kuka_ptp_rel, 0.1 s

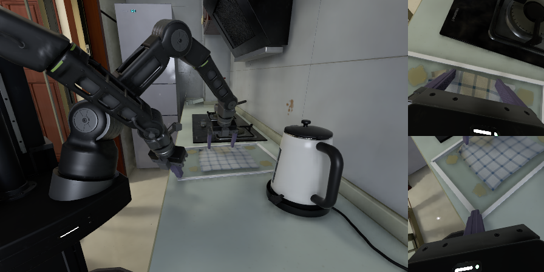R joints -67 61 8 93 19 21 123, 144 408 823, -19 50 -85, 93 36 0, 0. L joints 39 24 -46 97 -14 36 74, 91 737 823, -31 26 -92, 65 76 0, 110. Torso joints 500. Camera 613 14 1166, -63 71 -31, 75 66 -1

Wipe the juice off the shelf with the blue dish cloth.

L: PTP_REL {A1 -0.87, A2 -0.59, A3 -0.59, A4 0.43, A5 -0.89, A6 -0.09, A7 0.23}
